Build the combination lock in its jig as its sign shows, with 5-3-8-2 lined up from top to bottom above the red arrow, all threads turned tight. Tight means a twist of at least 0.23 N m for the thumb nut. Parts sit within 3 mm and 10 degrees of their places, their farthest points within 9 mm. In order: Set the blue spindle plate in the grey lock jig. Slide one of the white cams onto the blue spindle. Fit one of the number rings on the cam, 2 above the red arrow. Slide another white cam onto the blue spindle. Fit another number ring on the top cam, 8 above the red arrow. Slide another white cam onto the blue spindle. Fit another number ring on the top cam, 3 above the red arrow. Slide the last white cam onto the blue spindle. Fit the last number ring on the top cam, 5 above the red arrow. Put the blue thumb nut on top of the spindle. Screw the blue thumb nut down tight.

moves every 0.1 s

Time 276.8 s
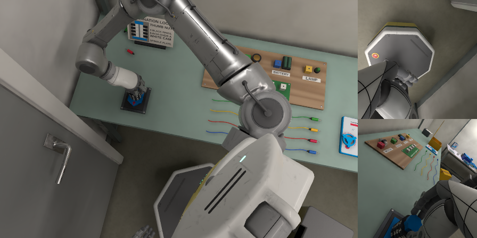C574 R460756355500600500597500474030t514525634i526571635m506572636r489543571e493648373 L470799224562498578487401509103t509510633i525388635m506387635r489387631e494736134

R501501500500522500500t500505499i500499500m500497499
R501501500500531501500t501514498i499496499m500493498r500501497
R501500500499541501500t501517496i499494498m500491497r500500497
R502500500499548501500t501517495i498492497m500490496r500500497
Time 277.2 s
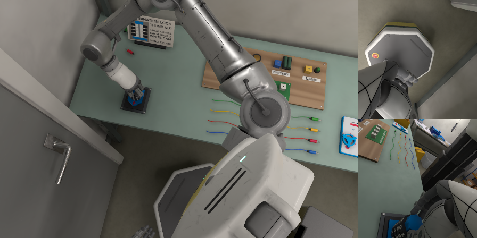C574 R460756355500600500571500430027t515528634i526571635m507572635r489544568e500651378 L470799224562498578487401509103t509510633i525388635m506387635r489387631e494736134

R502501500500551500500t501519495i498491497m499489496r500500497
R501500499500551500500t501519494m499489496r500500497e540501519
R501500499500549501500t501519494r500500497
R501500500500544501500t501519494r500501497
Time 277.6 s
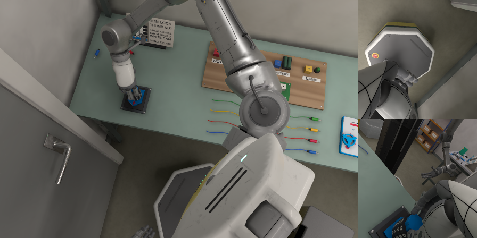C574 R460756354501600501507501400026t515529633i525570635m506571635r489544565e516652386 L470799224562498578487401509103t509510633i525388635m506387635r489387631e494736134

R501500500499535501500t501519495r500501497
R501500500499525501500t501519495r500501497
R501500500500514501500t501519495r500501498
Rt500519495r500501498
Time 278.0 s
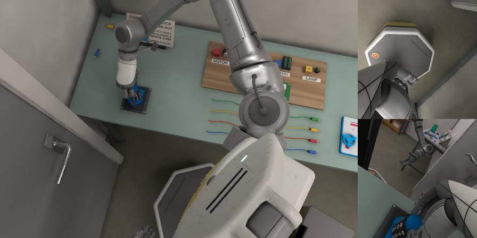C574 R460756354501600500475500403026t515529634i525570635m506571635r489545561e526651390 L470799224562498578487401509103t509510633i525388635m506387635r489387631e494736134

Rt500519495r500501499
Rt500519495r500501499
Rt500514496i499493498m500492497
Rt500505499i500498499m500497499
R500500500500499500500t500499500i500501500m500501500r500499500
R500500500500498500500
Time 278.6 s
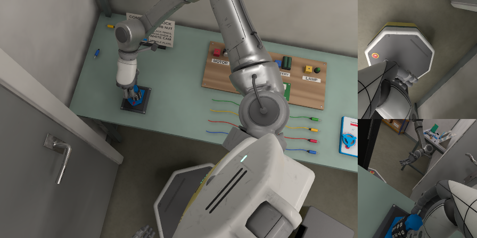C574 R460756355501600500476500403029t515527634i525572635m506573635r489546560e527651390 L470799225562498578487401509103t509510633i525388635m506387635r489387631e494736134

R501499500500497500500t500499500
R501498500500494500500t500499500i500501500m500501500
R500497500500490500500t500497500i500503500m500503500
R500497499500483500500t499494500i500507500m500507500r500499504e483497495
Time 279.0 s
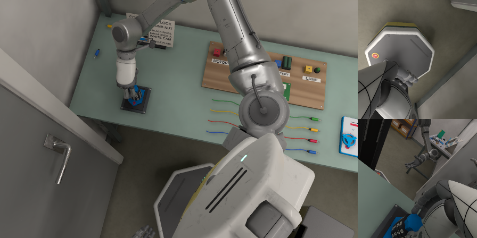C574 R460756355500600500488500401034t514525634i525575635m506575635r489545560e525652389 L470799225562499578487401509103t509510633i525388635m506387635r489387631e494736134

R500498499500476500500t499495500i500507500r500499506
R500499499500467500500i500504500r500499506
R501499499500459500500r500499506
R501499499501455500500r500499505
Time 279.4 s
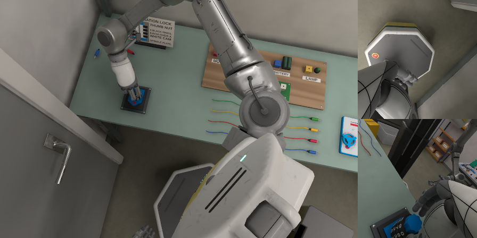C574 R460756355500600499539499408043t514521634i526580635m506580635r489544569e513652385 L470799225562499578487401509103t509510633i525388635m506387635r489387631e494736134

R500499499501454500500
R500499499501454499500r500500502e461496479
R501500499501455499500
R501499499501458500500
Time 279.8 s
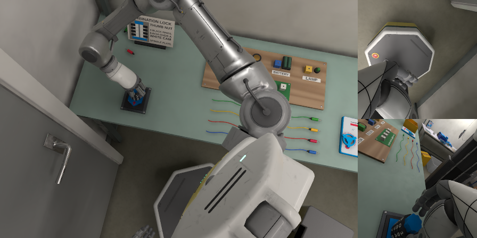C574 R460756355499600499588500452043t514521634i526580635m506580635r489543571e499651377 L470799224562498578487401509103t509510633i525388635m506387635r489387631e494736134

R501499499501462499500
R501499499501469499500
R501500499500478500500
R501499500500488500500
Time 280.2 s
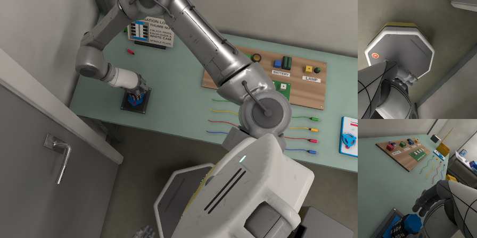C574 R459756354500600499599500490043t514521634i526580635m506580635r489543571e492648372 L470799224562498578487401509103t509510633i525388635m506387635r489387631e494736134

hold
hold
hold
Rt500501500i500499500m501498500
R502500499500501500500t501504500i500496500m501495500
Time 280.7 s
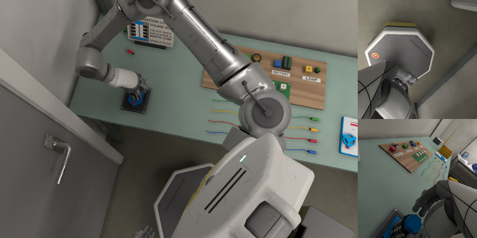C574 R459755355500600500600500491042t514522634i525580635m507579635r489543571e491648372 L470799224562498578487401509103t509510633i525388635m506387635r489387631e494736134

R502500499500502500500m500495500
R501499500500502500500t501504500i500496500m500495500
R501499500500502500500t500503500i500496500m500495500
R501500500500504500500t500503500i500496500m500495500
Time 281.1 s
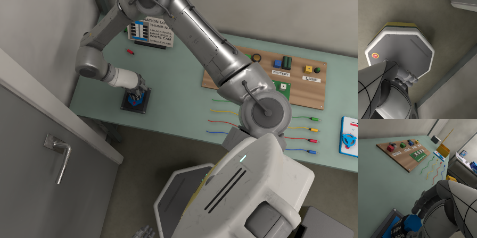C574 R460756355500600500599500488031t515526634i525574635m507573635r489543571e492648372 L470799224562498578487401509103t509510633i525388635m506387635r489387631e494736134

R501500500500508500500t500503500i500496500m500498500
R501500500500512500500t500500501i500496500m500500499
R502500500500521500500i500501500m500499499e508504506
R502500500500531501500t501515496i499494498m499491497r500500498
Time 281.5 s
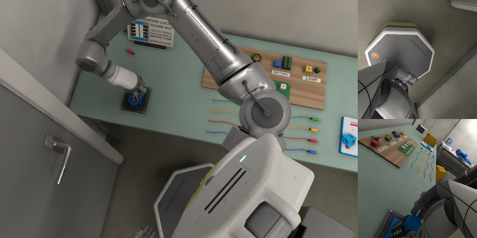C574 R460756354501600500593499464030t514526635i526572635m507572635r489543571e494649374 L470799224562498578487401509103t509510633i525388635m506387635r489387631e494736134

R501501500500541501500t503529490i498489496m499486495r500500497
R502501500500548500500t503533487i498484495m499484494r500500497
R502500501500551500500t504535486i498482494m500483493r500500497
R502500500500552501500t504538484i497480493m500482492r500500497
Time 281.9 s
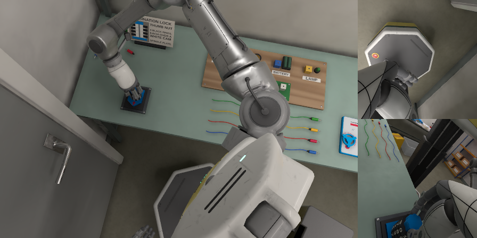C574 R460756354501600501548500412025t515529634i526571635m507570635r489543567e506652382 L470799224562498578487401509103t509510633i525388635m506387635r489387631e494736134

R502500500500552501500t504537484r500500497e544498519
R502500500500552501500t504538483r500500497
R502500500500552501500t504538483r500501497
R502500500500552501500t504538483r500501497
